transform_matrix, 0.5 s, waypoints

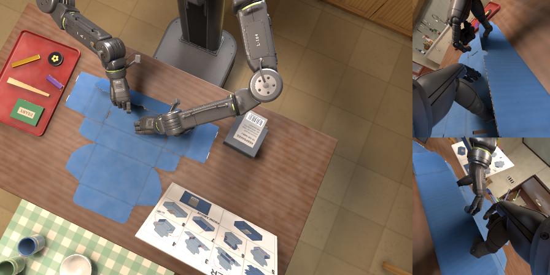R 494 -9 54, 29 6 -96, 77 58 27, 27, tips 13 12 90, 13 67 91, 5 37 63, -8 34 55, -18 33 50. L 523 91 13, 2 -2 -100, -30 95 -3, 81, tips 14 7 103, 18 -89 104, 4 -89 105, -11 -90 102, -24 -88 86. Base. Camera 607 341 1047, -12 -5 -99, -41 91 1
right matrix: -0.567 0.771 0.290 0.494 0.815 0.577 0.060 -0.009 -0.121 0.271 -0.955 0.054; gripper: 0.027; thumb: 0.013 0.012 0.090; index: 0.013 0.067 0.091; middle: 0.005 0.037 0.063; ring: -0.008 0.034 0.055; little: -0.018 0.033 0.050
left matrix: -0.952 -0.305 0.019 0.523 -0.305 0.952 -0.021 0.091 -0.012 -0.025 -1.000 0.013; gripper: 0.081; thumb: 0.014 0.007 0.103; index: 0.018 -0.089 0.104; middle: 0.004 -0.089 0.105; ring: -0.011 -0.090 0.102; little: -0.024 -0.088 0.086
base: 0.000 0.000 0.000

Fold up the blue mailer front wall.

right matrix: -0.726 0.657 0.204 0.417 0.684 0.719 0.119 -0.045 -0.069 0.226 -0.972 0.083; gripper: 0.029; thumb: 0.012 0.010 0.090; index: 0.013 0.068 0.091; little: -0.018 0.032 0.050
left matrix: -0.953 -0.302 0.002 0.522 -0.302 0.953 0.001 0.093 -0.002 0.000 -1.000 0.003; gripper: 0.080; thumb: 0.014 0.006 0.103; middle: 0.005 -0.084 0.107
